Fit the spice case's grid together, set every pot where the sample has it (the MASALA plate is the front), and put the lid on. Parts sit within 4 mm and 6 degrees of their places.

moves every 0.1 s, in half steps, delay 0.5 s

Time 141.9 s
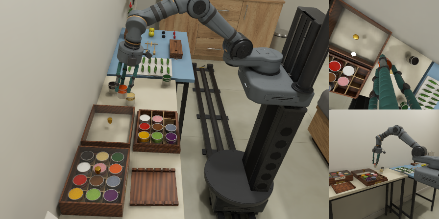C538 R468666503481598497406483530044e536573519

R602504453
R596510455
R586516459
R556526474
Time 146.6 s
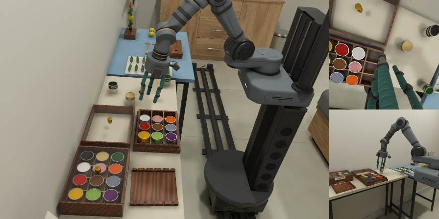C538 R491675505482598498415486551057e548563518

R420500572498518502500
R422506572498518502500
R426512566498516504500
R446520546500512504500
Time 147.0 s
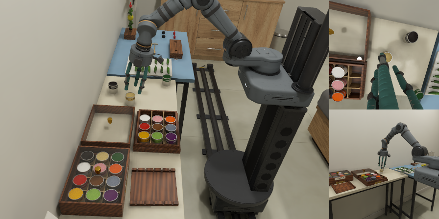C538 R474675521483599499423487562056e537571528

R468522524500508502500
R484514508500504502500
hold
hold
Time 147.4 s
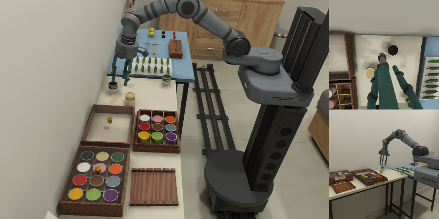C538 R457675538483599500432489573056e526584537

hold
hold
R496518500
R494536500
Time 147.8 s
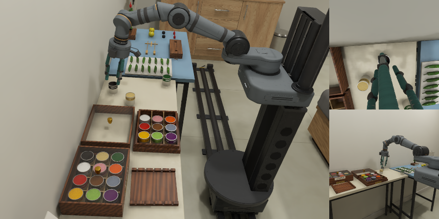C538 R450680545483599500437489577056e521595542

R492540500
R492532500
R496516500
R500504500
